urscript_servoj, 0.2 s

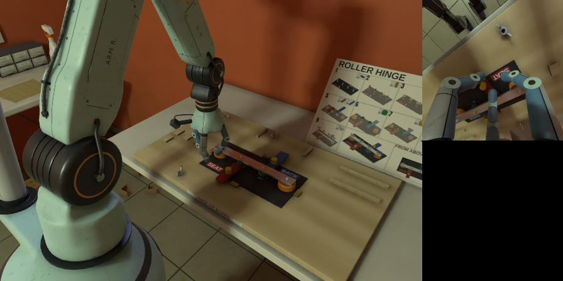R joints -5 18 128 -2 27 -18, 354 29 102, -1 -1 -100, 91 41 -1, 33, tips 0 -24 146, 22 13 147, -22 13 147. Torso joints 279. Base. Camera -188 -453 650, 62 54 -57, 64 -77 -4
servoj([-0.0803, 0.3106, 2.2365, -0.0332, 0.4735, -0.3161])
rq_move(195)
set_thumb([0.000, -0.024, 0.146])
set_index([0.022, 0.013, 0.147])
set_middle([-0.022, 0.013, 0.147])
set_torso([0.279])
set_base([0.000, 0.000, 0.0000])

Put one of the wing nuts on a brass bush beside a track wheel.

servoj([-0.1677, 0.2849, 2.3086, -0.0530, 0.4223, -0.3764])
rq_move(212)
set_thumb([0.000, -0.020, 0.144])
set_index([0.013, 0.008, 0.144])
set_middle([-0.014, 0.008, 0.144])
